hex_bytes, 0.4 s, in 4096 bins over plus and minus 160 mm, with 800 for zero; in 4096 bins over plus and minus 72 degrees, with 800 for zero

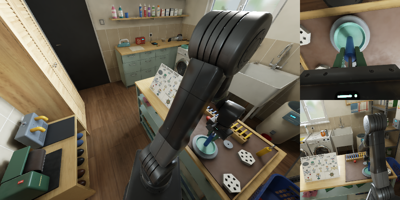R 360 572 302, 0 100 0, -44 0 90, 23. Base. Camera 712, 0 68 74, 100 0 0

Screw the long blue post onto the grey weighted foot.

8017FC80C7FD7FF946DF7800800800
